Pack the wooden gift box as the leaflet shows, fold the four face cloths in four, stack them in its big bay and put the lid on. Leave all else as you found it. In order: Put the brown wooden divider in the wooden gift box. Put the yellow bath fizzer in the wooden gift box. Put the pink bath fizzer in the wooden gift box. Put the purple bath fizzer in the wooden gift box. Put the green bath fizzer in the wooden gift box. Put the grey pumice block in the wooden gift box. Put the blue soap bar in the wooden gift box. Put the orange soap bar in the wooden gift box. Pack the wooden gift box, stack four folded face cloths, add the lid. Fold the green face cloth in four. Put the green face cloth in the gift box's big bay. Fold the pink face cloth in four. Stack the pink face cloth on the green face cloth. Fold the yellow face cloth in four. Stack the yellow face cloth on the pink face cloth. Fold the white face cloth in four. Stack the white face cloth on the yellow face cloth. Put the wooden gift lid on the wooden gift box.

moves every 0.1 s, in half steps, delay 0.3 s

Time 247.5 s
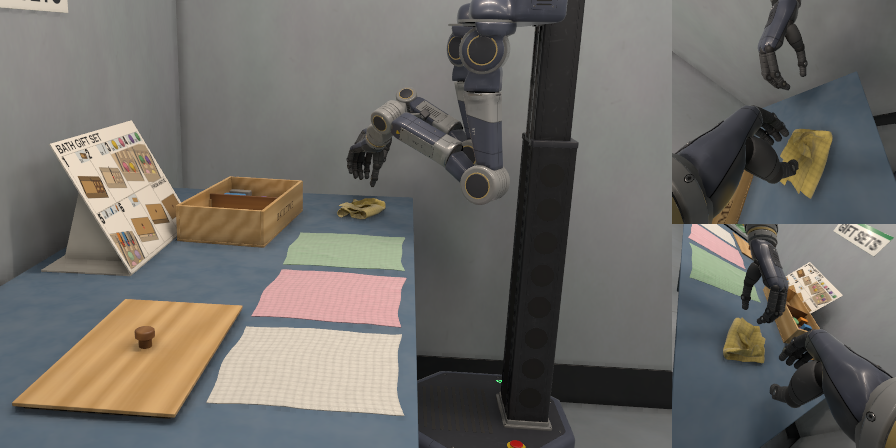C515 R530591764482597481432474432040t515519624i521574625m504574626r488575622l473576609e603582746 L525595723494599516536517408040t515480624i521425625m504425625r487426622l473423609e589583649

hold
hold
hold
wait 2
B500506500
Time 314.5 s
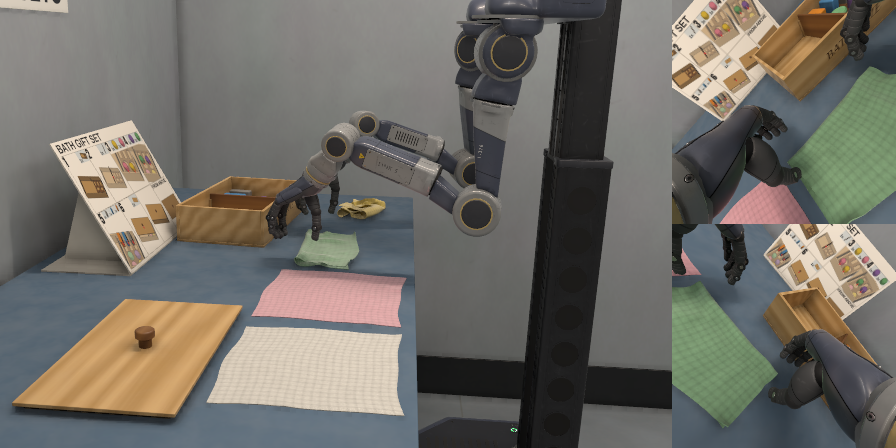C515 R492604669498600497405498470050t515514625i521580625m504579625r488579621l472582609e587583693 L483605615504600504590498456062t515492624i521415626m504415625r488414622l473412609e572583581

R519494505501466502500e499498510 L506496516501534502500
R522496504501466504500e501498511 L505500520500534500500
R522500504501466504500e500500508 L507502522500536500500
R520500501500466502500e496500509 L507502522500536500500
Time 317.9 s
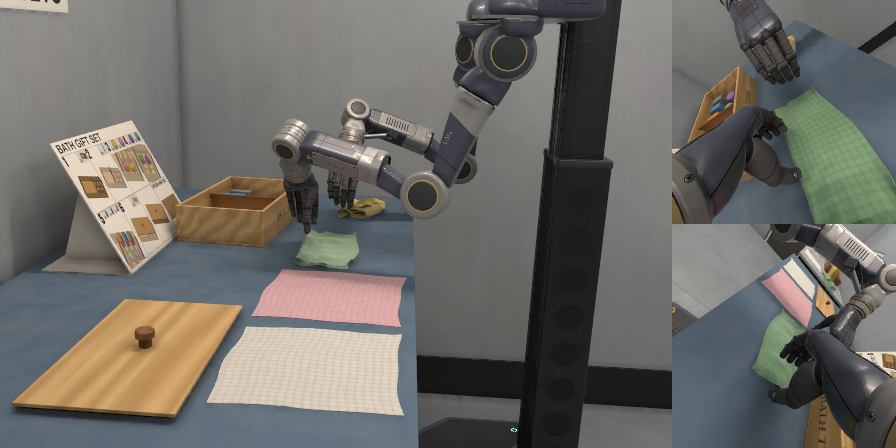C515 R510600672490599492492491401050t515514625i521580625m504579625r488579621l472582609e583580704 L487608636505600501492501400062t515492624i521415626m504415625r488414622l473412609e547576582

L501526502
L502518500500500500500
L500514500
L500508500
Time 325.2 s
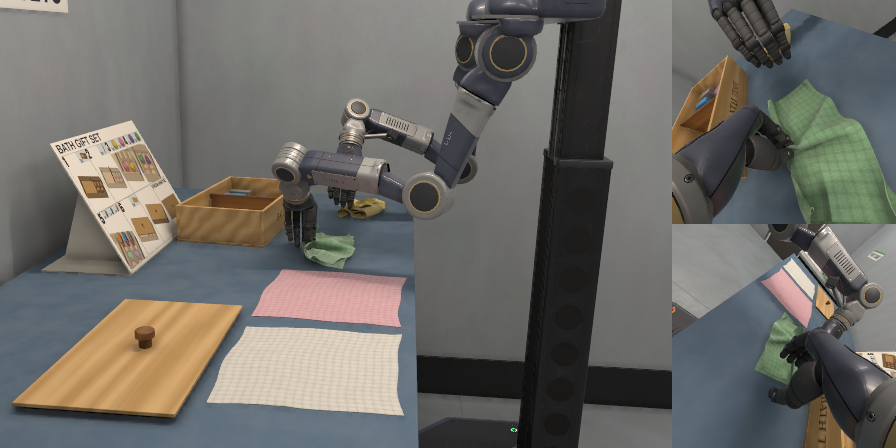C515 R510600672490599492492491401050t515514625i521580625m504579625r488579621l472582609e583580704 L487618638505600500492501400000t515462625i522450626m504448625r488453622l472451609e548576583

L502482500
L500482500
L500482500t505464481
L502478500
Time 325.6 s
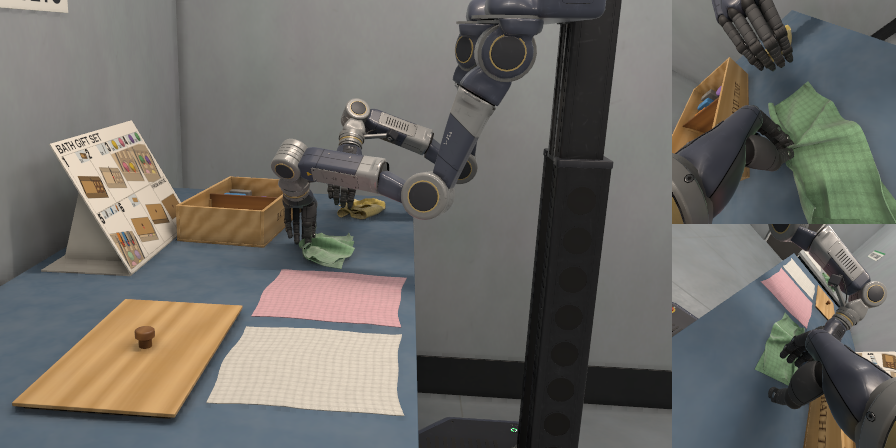C515 R510600672490599492492491401050t515514625i521580625m504579625r488579621l472582609e583580704 L487616638505600500492501400000t515461625i522449626m504448625r488453622l472451609e548576583

L502478500
L502478499502500500500
L504478499504500499500
L504478499
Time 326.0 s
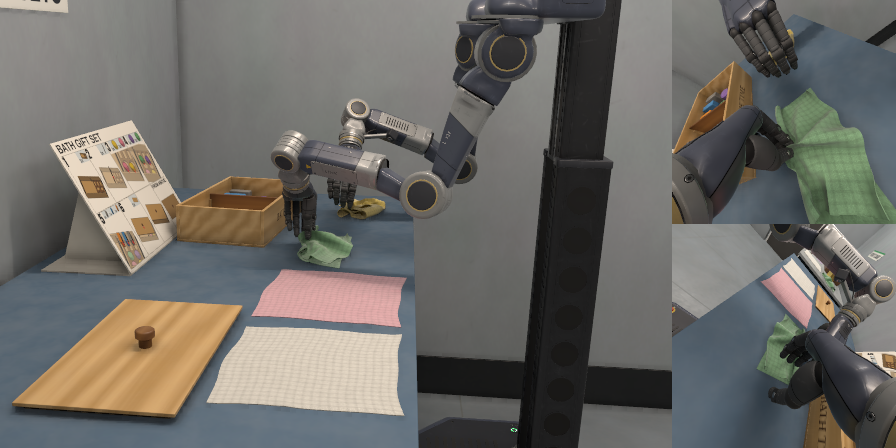C515 R510600672490599492492491401050t515514625i521580625m504579625r488579621l472582609e583580704 L487611638505600500492501400000t515460624i522449626m504448625r488453622l472451609e547576583

L504478499502500500500
L504478499504500501500
L504478499
L502482499502500499500
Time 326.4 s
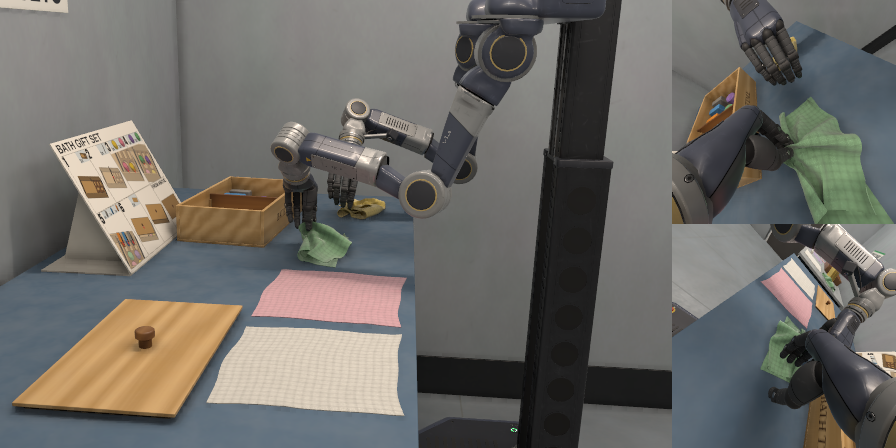C515 R510600672490599492492491401050t515514625i521580625m504579625r488579621l472582609e583580704 L487606638505600502492503400000t515460624i522449626m504448625r488453622l472451609e546576583

L502488499
L502494499
hold
hold
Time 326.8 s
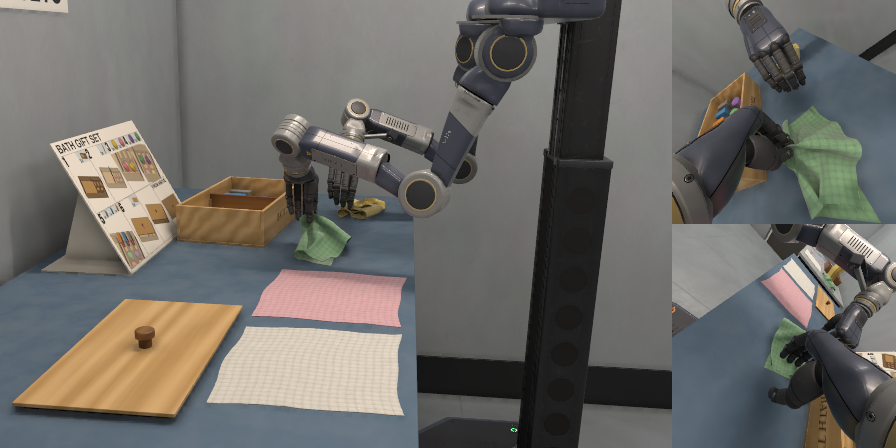C515 R510600672490599492492491401050t515514625i521580625m504579625r488579621l472582609e583580704 L488602638505600505492505400000t515460624i522449626m504448625r488453622l472451609e546575583

hold
hold
hold
hold
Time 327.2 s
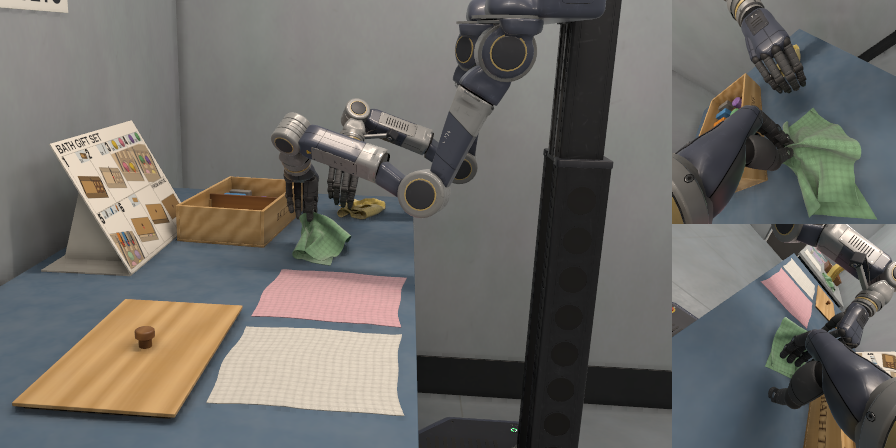C515 R510600672490599492492491401050t515514625i521580625m504579625r488579621l472582609e583580704 L488601638505600505492505400000t515460624i522448626m504448625r488453622l472451609e546575583

hold
hold
hold
hold
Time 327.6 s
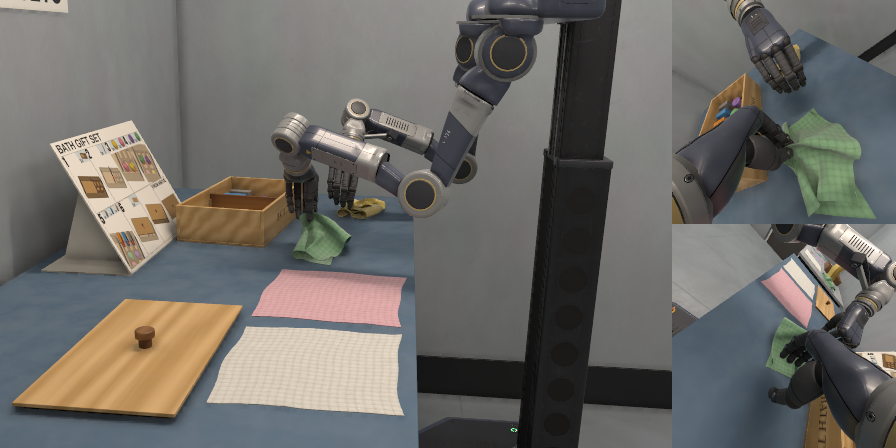C515 R510600672490599492492491401050t515514625i521580625m504579625r488579621l472582609e583580704 L488601638505600505492505400000t515460624i522449626m504448625r488453622l472451609e546575583

hold
hold
R504500483503504505500t500495500i500504500m500505500r500505500l500505500
R507496465505506514500t500487500i500513500m500513500r500513500l501510499
R509492447505510522500
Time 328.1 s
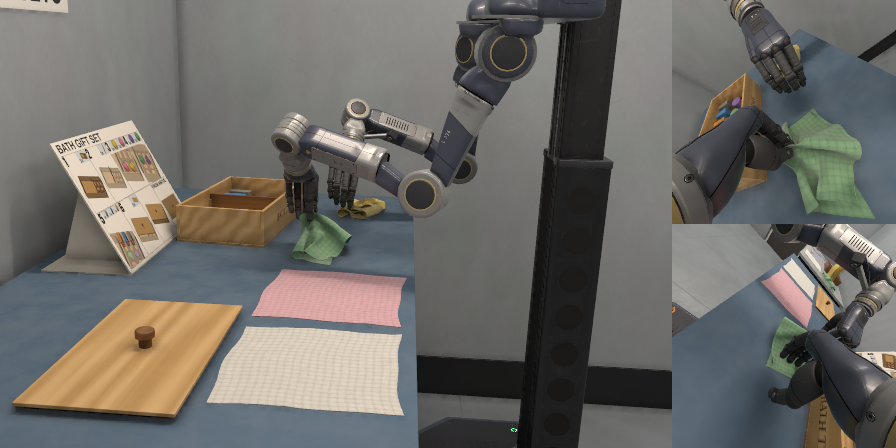C515 R510600672490599492492491401050t515514625i521580625m504579625r488579621l472582609e583580704 L488601638505600505492505400000t515460624i522449626m504448625r488453622l472451609e546575583

R513492433508514527500
R509492424507514529500l500501500
R506492421508512527500l500501500e561486381
R499494417507510522500l499502500e551482412
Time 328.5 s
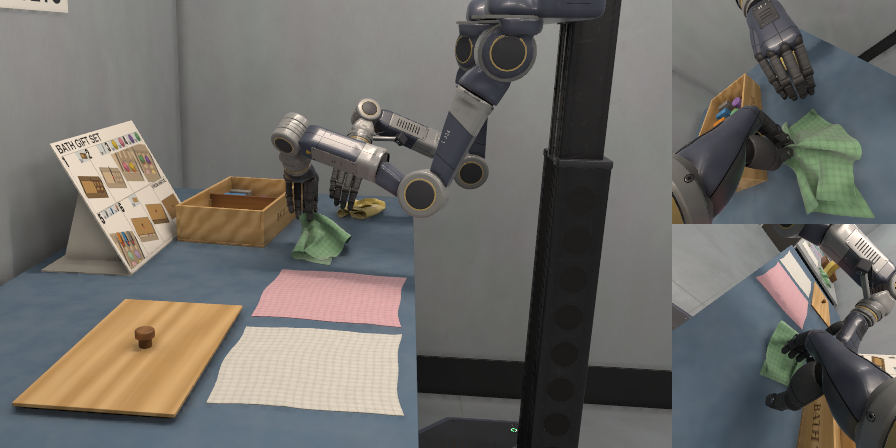C515 R511599664479598496487493401073t515503625i521591626m504591626r488591621l473591608e588582695 L488601638505600504492505400000t515460624i522449626m504448625r488453622l472451609e546575583

R493498416505508520500
R490506425502506515500
R489514439501504511500
R485522463l500502499
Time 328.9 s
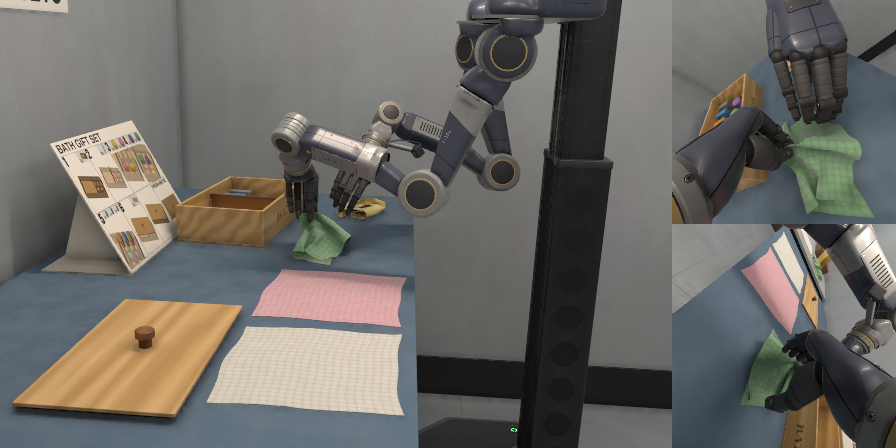C515 R511597646461592504479495402076t515501625i521592625m504592625r488592621l473593608e601581672 L488601638505600505492505400000t515460624i522449626m504448625r488453622l472451609e546575583

R486528484
R486530497
R486530498e496500499
R487528501e496500499
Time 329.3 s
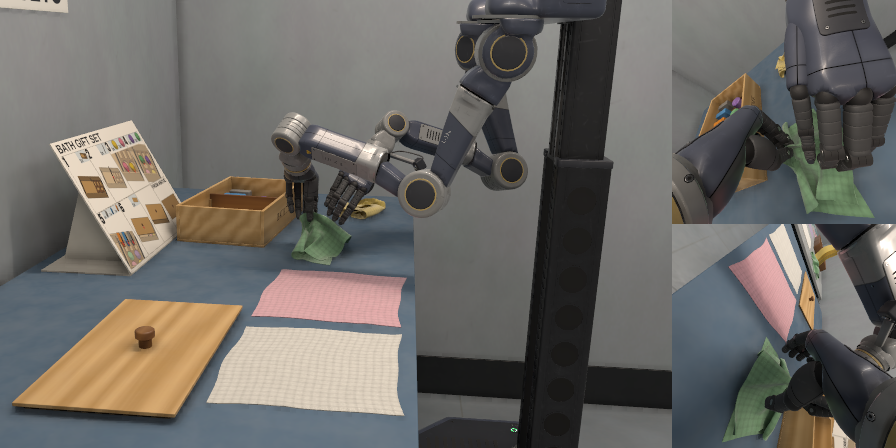C515 R507601635455589506477495403076t515501625i521592625m504592625r488592621l473591608e604580670 L488601638505600505492505400000t515460624i522449626m504448625r488453622l472451609e546575583

R489526501e497502503
R489524503e494504507
R491524502500502500500e494504509
R489524501e493504513
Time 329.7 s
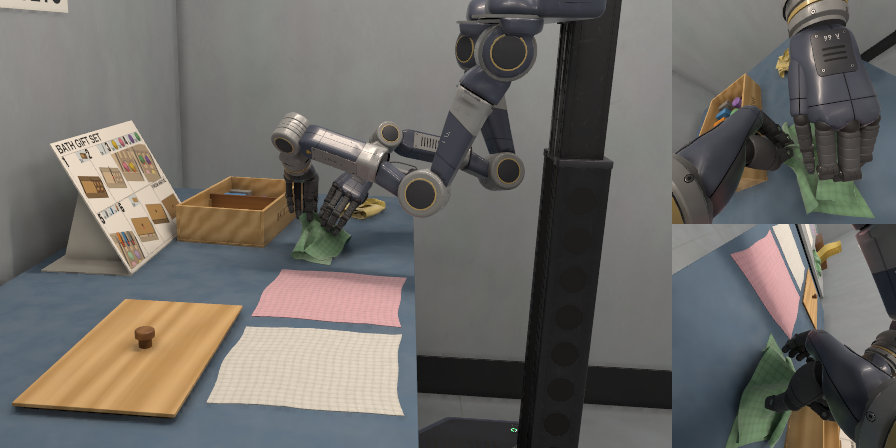C515 R504607635455589506477495403076t515501625i521592625m504592625r488592621l473591608e603580670 L488601638505600505492505400000t515460624i522449626m504448625r488453622l472451609e546575583

R489524501
R491518502
R496512501
R500508500
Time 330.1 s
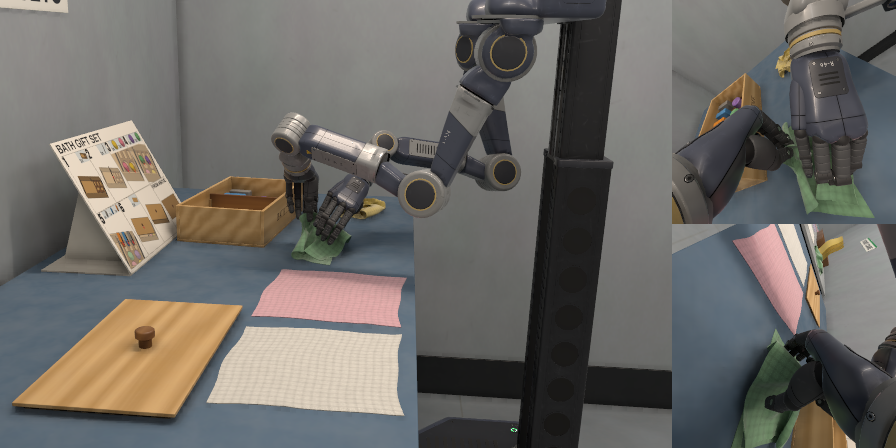C515 R502612635455589507476495403076t515501625i521592625m504592625r488592621l473591608e601581672 L488601638505600505492505400000t515460624i522449626m504448625r488453622l472451609e546575583

hold
hold
hold
hold
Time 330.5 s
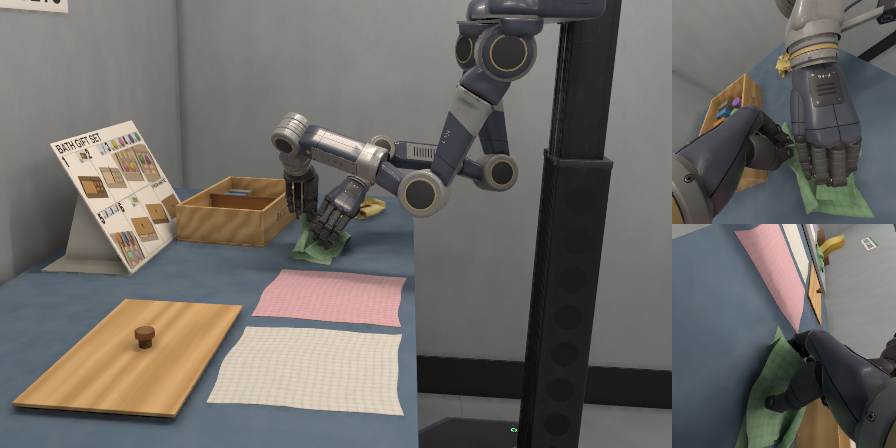C515 R500614635455589507476495403076t515501625i521592625m504592625r488592621l473591608e600581674 L488601638505600505492505400000t515460624i522449626m504448625r488453622l472451609e546575583

Rt500504500i500495500m500495500r500494500l499495501
Rl499495501
Rm500495500l499497500
Rt500504500i500495500m500495500r500495500l500501499
Ri500495500m500495500r500495500l499503498
Rt500504500i500495500m500495500r500495500l499505498
Rt500504500i500495500m500495500r500495500l499508498
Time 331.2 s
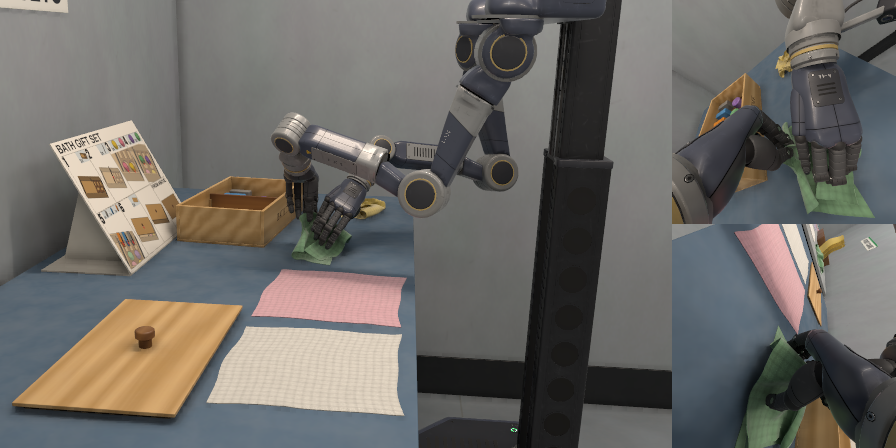C515 R500614635455589506476495403068t515505625i521588625m504587625r488587621l473583611e600581674 L488601638505600505492505400000t515460624i522449626m504448625r488453622l472451609e546575583

Rt500504500i500495500m500495500r500495500
Rt500504500i500495500m500495500r500495500
Rt500504500i500495500m500495500r500495500
Rt500504500i500495500m500495500r500495500
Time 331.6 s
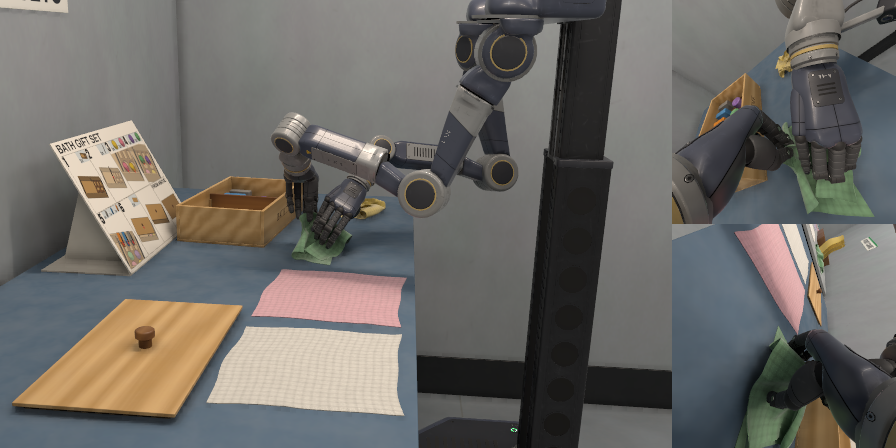C515 R500614635455589506476495403058t515509625i521582625m504581626r488581621l473585610e600581674 L488601638505600505492505400000t515460624i522449626m504448625r488453622l472451609e546575583

Rt500505500i500495500m500495500r500495500
Ri500495500m500495500r500495500
Rt500504500i500495500m500495500r500496500
Rt500505500i500495500m500495500r500496500
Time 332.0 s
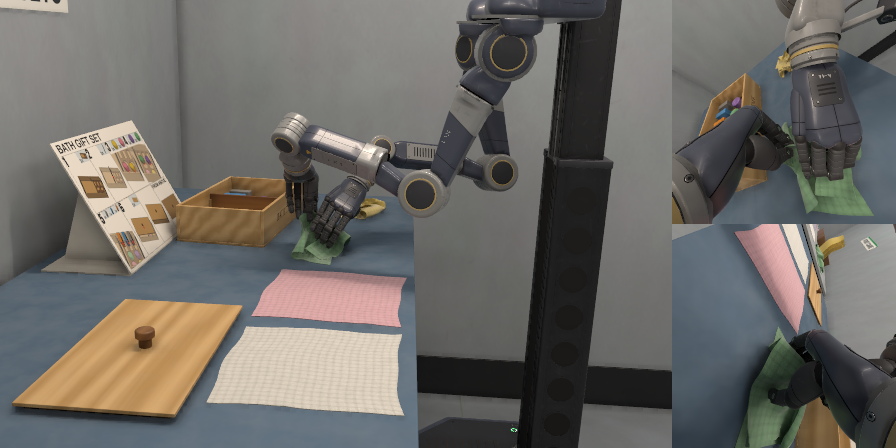C515 R500614635455589506476495403047t515513625i521576625m504575626r488575621l472590609e600581674 L488601638505600505492505400000t515460624i522449626m504448625r488453622l472451609e546575583

Rt500505500i500495500m500494500r500496500
Rt500505500i500495500m500494500r500496500
Rt500505500i500494500m500494500r500496500
Rt500505500i500494500m500494500r500496500
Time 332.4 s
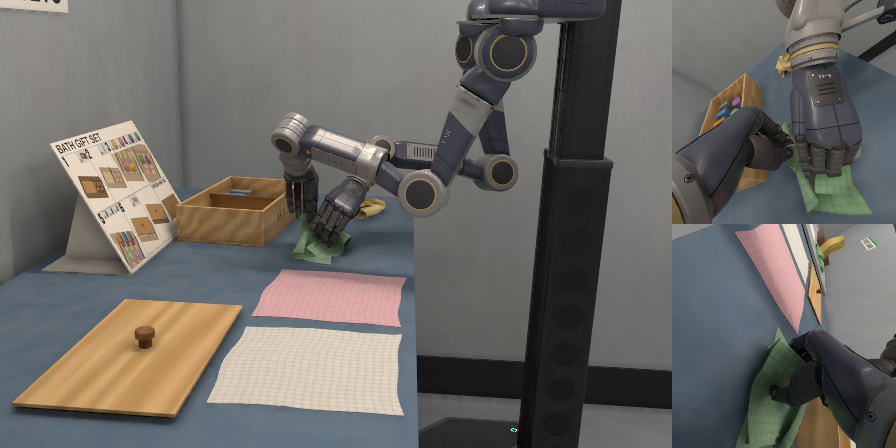C515 R500614635455589506476495403036t515518625i521569626m504569626r488569621l472590609e600581674 L488601638505600505492505400000t515460624i522449626m504448625r488453622l472451609e546575583

Rt500505500i500494500m500494500r500496500
Rt500505500i500494500m500494500r500496500
Rt500506500i500494500m500494500r500496500
Rt500505500i500494500m500494500r500496500
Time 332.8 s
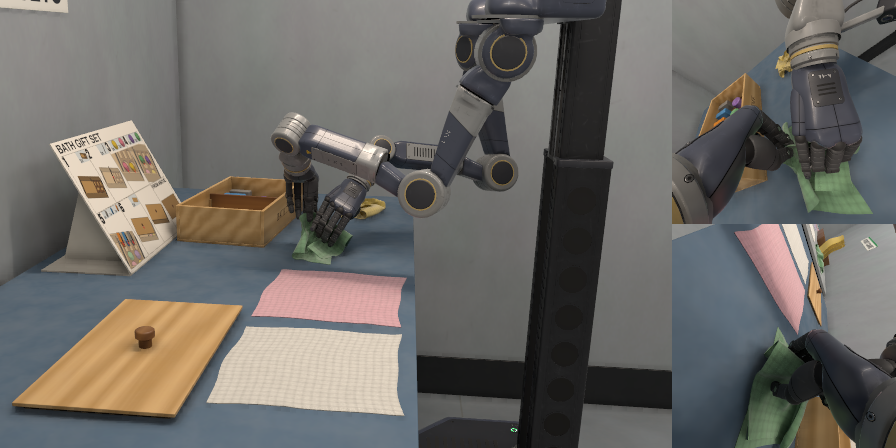C515 R500614635455589506476495403023t515524625i521562626m504562626r488564621l472590609e600581674 L488601638505600505492505400000t515460624i522449626m504448625r488453622l472451609e546575583

Rt500505500i500494500m500494500r500496500
Rt500506499i500494499m500494499r500496500
Rt500506499i500493498m500494499r500495500
Rt500505500r500495500
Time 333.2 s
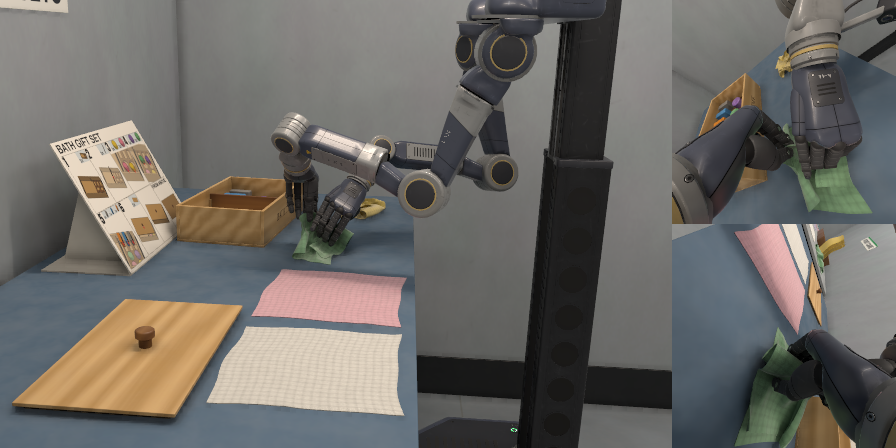C515 R500614635455589506476495403009t515530625i521555626m504554626r488559621l472590609e600581674 L488601638505600505492505400000t515460624i522449626m504448625r488453622l472451609e546575583

Rt500505500r500495500
Rt500507498r500493500
Rt502522492i499489496m501493497
Rt504533484i498482492m501489494l500499500
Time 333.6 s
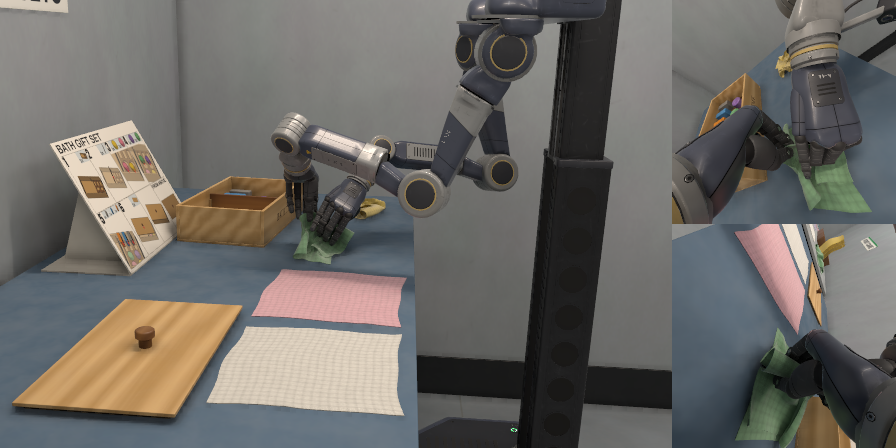C515 R500614635455589506476495403001t515534625i521550625m504549626r488554622l472590609e600581674 L488601638505600505492505400000t515460624i522449626m504448625r488453622l472451609e546575583

Rt504536482i497480491m501488494
Rl500498500
Ri498480490l500498501
R500502498t504537482l500497501
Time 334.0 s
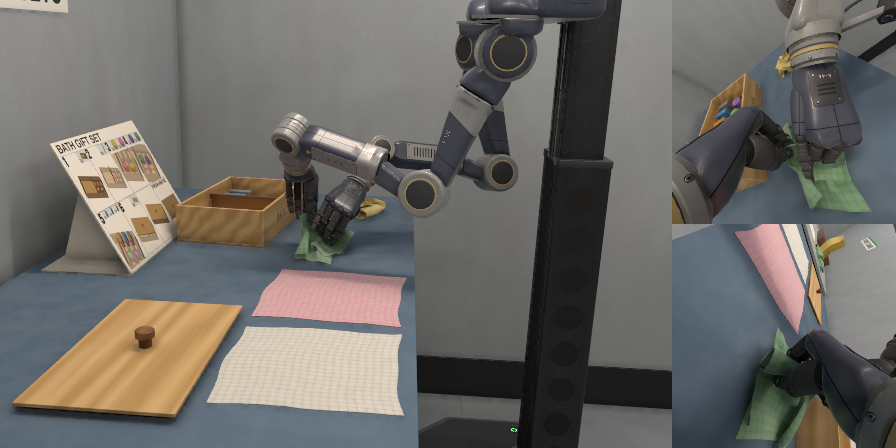C515 R500614635455589506476495403000t515535625i522549625m505548626r488547622l472590609e600581674 L488601638505600505492505400000t515460624i522449626m504448625r488453622l472451609e546575583

Ri497480490
R502502500l501500500
Rl500501500
R502502500
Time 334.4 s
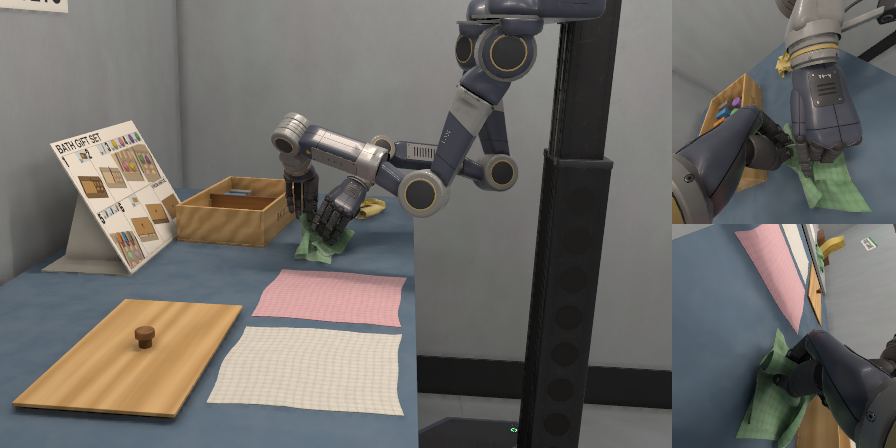C515 R500614635455589506476495403000t516536625i521550625m503547626r488547622l472587610e600581674 L488601638505600505492505400000t515460624i522449626m504448625r488453622l472451609e546575583

Rl500501500
hold
R502504499
hold
R502502500
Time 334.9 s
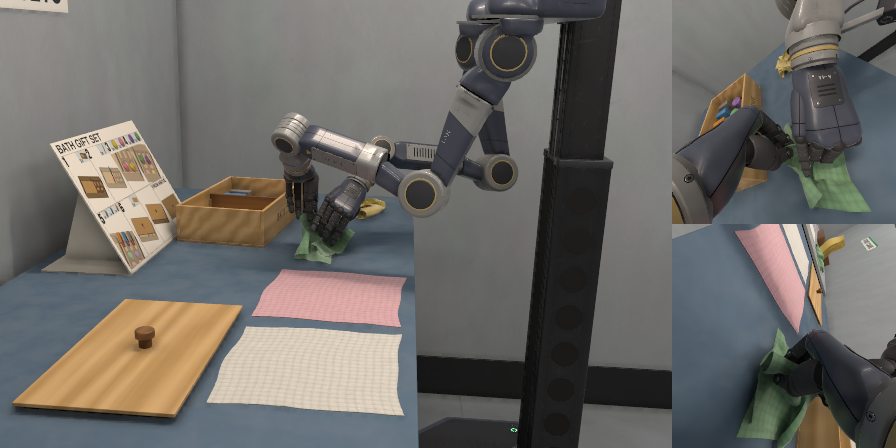C515 R500614635455589506476495403000t516536625i522550625m503547626r488547622l472587610e600581674 L488601638505600505492505400000t515460624i522449626m504448625r488453622l472451609e546575583

hold
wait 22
Re496502517
Re493504527
Rm502490494e494504525
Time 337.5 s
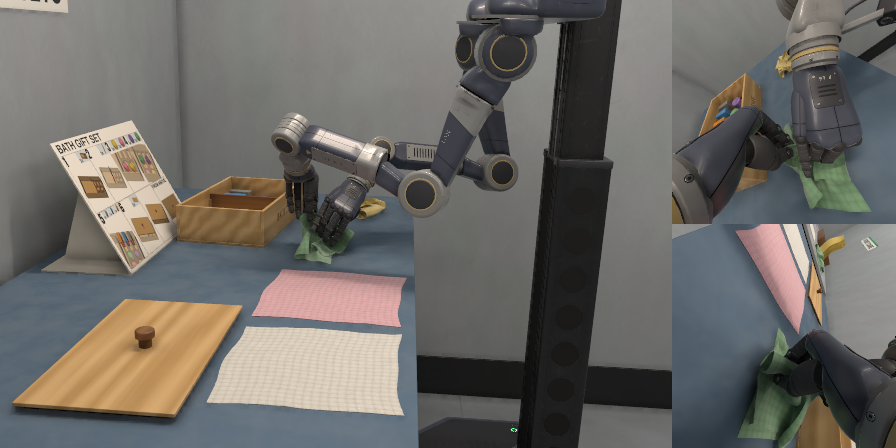C515 R500615635455589506476495403000t516536625i522550625m503547626r488547622l472588610e600581674 L488601638505600505492505400000t515460624i522449626m504448625r488453622l472451609e546575583

Rt502524490i498490496m501500498r498509502l500501500
Rt500496499i500517503m499522501r498527504l500502499e497502512
R502500499t499474500i500532501m500537501r498536501l500502499
Rt500466500i499532499m501532500r500528499
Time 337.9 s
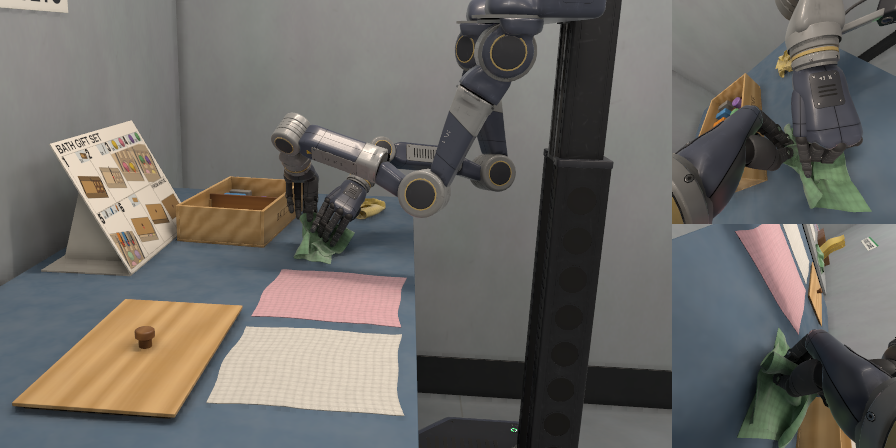C515 R500615635455589507476495403000t516536625i522550626m503547626r488547622l472588610e599582679 L488601638505600505492505400000t515460624i522449626m504448625r488453622l472451609e546575583

Rt499472500i499520498m502516499r500516497l501500500
Rt500488499i499511498m501509498r501507498l501498501
Rt500497500m500505499r501504499l501500500
hold
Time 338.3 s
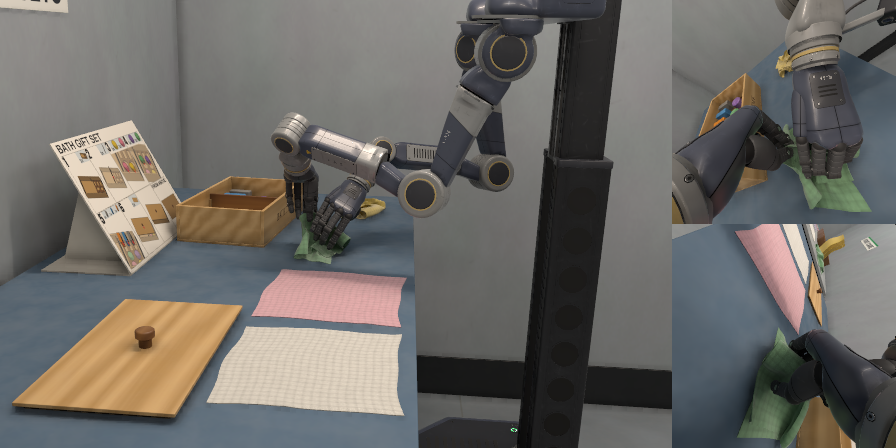C515 R500615635455589506476495403045t515517625i522576627m503579627r486580624l472590609e599582680 L488601638505600505492505400000t515460624i522449626m504448625r488453622l472451609e546575583

Rl500501500
Rt500501500
R502500500
hold
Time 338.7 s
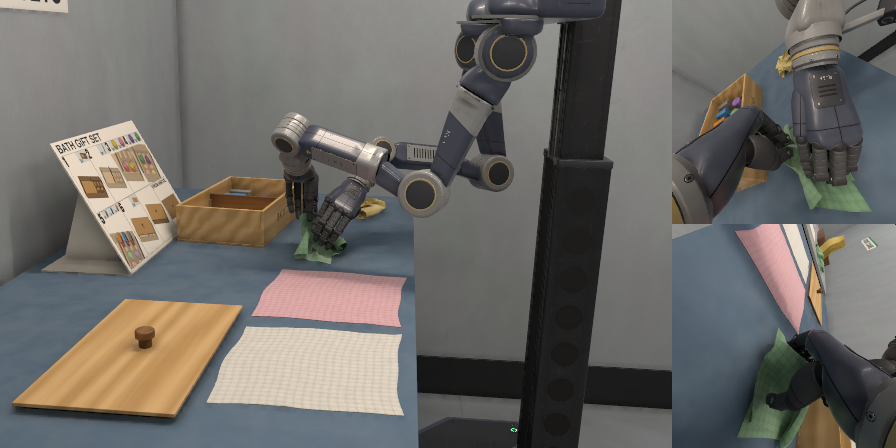C515 R500615635455589506476495403066t515506624i521587625m504587625r487587622l473587610e599582680 L488601638505600505492505400000t515460624i522449626m504448625r488453622l472451609e546575583

R502498500
R502498499 L502500500
R502498499
hold
